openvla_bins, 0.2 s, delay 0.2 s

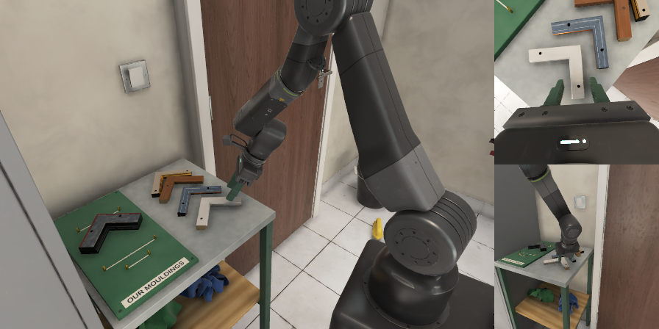R -48 78 949, -48 74 47, 0 -54 84, 50. Base. Camera 633, -2 -84 -54

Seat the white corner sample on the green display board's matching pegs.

122 138 134 128 128 128 98 128 128 128
